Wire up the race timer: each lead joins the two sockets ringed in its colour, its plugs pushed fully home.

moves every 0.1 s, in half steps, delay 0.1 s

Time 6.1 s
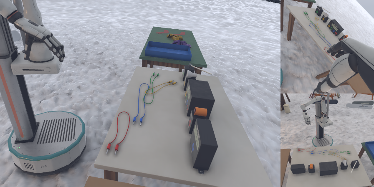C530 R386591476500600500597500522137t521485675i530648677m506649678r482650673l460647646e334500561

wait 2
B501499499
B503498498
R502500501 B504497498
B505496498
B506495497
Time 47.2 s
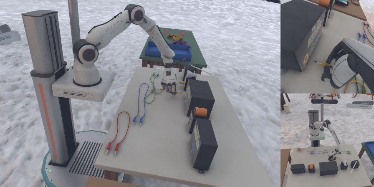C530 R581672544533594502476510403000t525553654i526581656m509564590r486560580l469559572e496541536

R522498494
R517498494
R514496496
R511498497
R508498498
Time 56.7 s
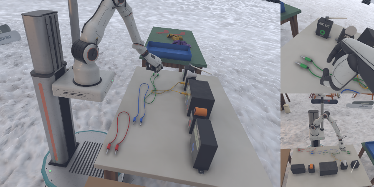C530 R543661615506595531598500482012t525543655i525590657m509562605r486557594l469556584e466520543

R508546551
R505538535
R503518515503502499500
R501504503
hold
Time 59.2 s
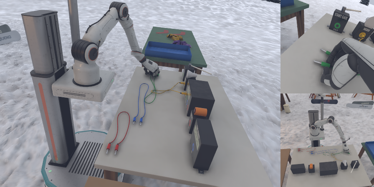C530 R542681636508595532598499481004t525548654i525585657m509562606r486557594l470556585e471541562

hold
hold
Rt499500501i499501501
Rt499502501i500498501
Rt499504500i500495500
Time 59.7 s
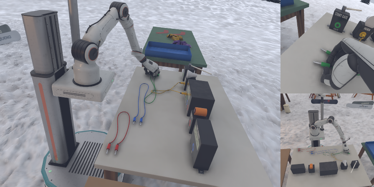C530 R542681636507594532598500480005t525548654i525585657m509562606r486557594l470556585e471541562

Rt500504500
Rt500499500i500499500
Rt501503499i501496498m500500498r500500499l501500499
Rt501507497i502492496m500499495r500500496l501500496
R498504496t501511495i502489494
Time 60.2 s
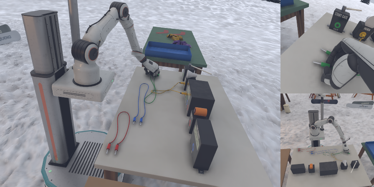C530 R542681636507594532598500480000t525550654i526581656m509562603r486557592l470556583e471541562

R499504497m500500495r500500496l501501496
Rt500511496m500500495r500500496l501501496
Ri501491496r500500496
Rm500500496r500501496l500501497
R499500497m500500496r500501496l500501497
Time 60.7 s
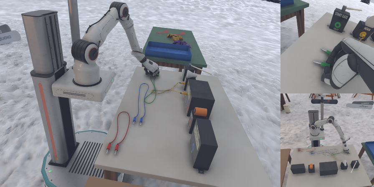C530 R542681636507594532598500480000t525551653i526581656m509561596r486557586l470557578e471541562

R500488496
R502470497i502490495m500501496r499501496l500501497
R505442499500502500500t501507497i501493497l500501497
R508426498501506503500t501504498i501496498m500501497r499501497
R515430495503518511500m500502498r500502498l500501498
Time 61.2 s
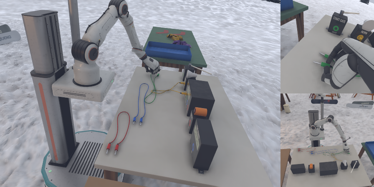C530 R543673636507594532598500479000t525551654i526581656m509562591r486558581l469559573e470537559

R520442493505532519500t500506497i501494497l500501499
R525454496508542523500t500508497i501492497r500502499
R528460495511546525500t501509496i502491496r499502500
R534472494514546524500t501510496i502490495
R541480493515546522500
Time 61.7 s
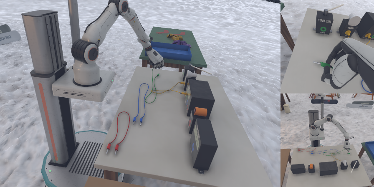C530 R549659635502592538583520448000t525551654i526581656m509564589r486561579l469560572e471533555

R543492493518548522500t502512495i502489494
R546500492519546520500i502489495
R546506492522546517500
R544508491524546514500
R543512490524546511500
